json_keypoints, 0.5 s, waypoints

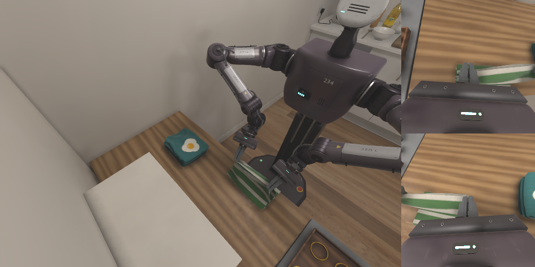R 465 -98 943, 70 15 -70, 22 -97 1, 2. L 473 99 936, 69 -15 -70, -11 -99 11, 3. Base. Camera 931 190 1725, -42 -51 -75, -75 66 -3
{"right": {"points": [380.9, -116.7, 1026.7, 462.6, -87.6, 943.0, 467.6, -109.4, 943.3]}, "left": {"points": [389.4, 117.2, 1020.8, 471.4, 87.5, 937.6, 474.0, 109.9, 935.2]}, "base": [0.0, 0.0, 0.000]}

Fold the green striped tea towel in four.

{"right": {"points": [455.0, -126.6, 1072.5, 512.1, -92.2, 972.2, 519.9, -110.6, 972.3]}, "left": {"points": [461.0, 126.1, 1063.5, 519.9, 88.2, 965.4, 523.4, 109.7, 961.8]}}
